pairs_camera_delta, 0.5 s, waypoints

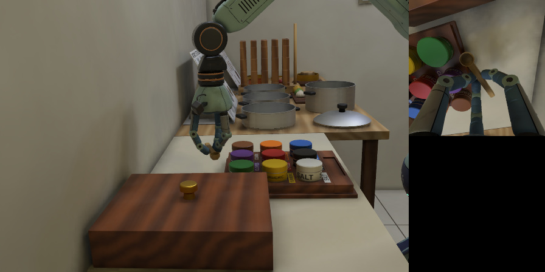R 23 28 955, 5 96 27, -63 -18 75, 8, tips 0 -10 145, 16 8 147, -7 3 144. Base. Camera 367, -6 -96 -27

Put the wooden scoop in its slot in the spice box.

position x=+34 y=-14 z=-6 rotation rx=-1.0 ry=-20.6 rz=-5.9 grip=-8 thumb thumb_x=+0 thumb_y=+6 thumb_z=-3 index index_x=-16 index_y=-8 index_z=-8 middle middle_x=+7 middle_y=-3 middle_z=-5 | base forward=+0 left=+0 turn_left=+0.0
